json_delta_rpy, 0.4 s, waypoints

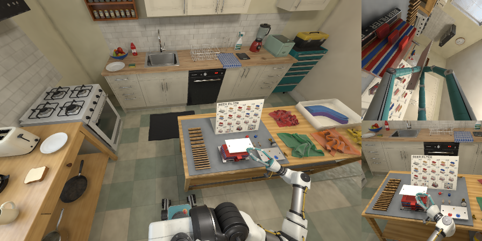R 386 -536 177, 71 70 5, -3 -4 100, 0, tips 0 -8 199, 4 4 199, -4 4 199. Base. Camera 86 -21 996, 60 -6 -79, -11 -99 -1

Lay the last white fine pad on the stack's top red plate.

{"arm": {"position": {"x": -0.9, "y": -0.7, "z": -2.0}, "rotation": {"roll": -0.1, "pitch": 0.0, "yaw": 0.0}, "grip": 0.05, "thumb": {"thumb_x": 0.0, "thumb_y": 13.0, "thumb_z": -5.0}, "index": {"index_x": -15.7, "index_y": -10.0, "index_z": -7.2}, "middle": {"middle_x": 15.0, "middle_y": -11.0, "middle_z": -8.0}}}
